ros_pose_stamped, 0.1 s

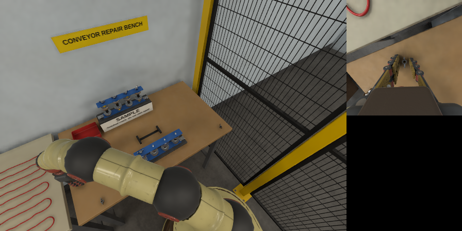R 457 589 23, 0 0 -100, 100 -7 0, 29. Base. Camera 49 177 937, 59 -19 -78, -30 -95 1
pose: {position: {x: 0.4572, y: 0.5890, z: 0.0234}, orientation: {x: -0.732, y: -0.682, z: 0.000, w: 0.003}}
gripper: {position: 0.0294}
base: {forward: 0.0000, left: 0.0000, turn_left: 0.000}

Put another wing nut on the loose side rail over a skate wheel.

pose: {position: {x: 0.4572, y: 0.5891, z: 0.0234}, orientation: {x: -0.732, y: -0.682, z: 0.000, w: 0.003}}
gripper: {position: 0.0067}
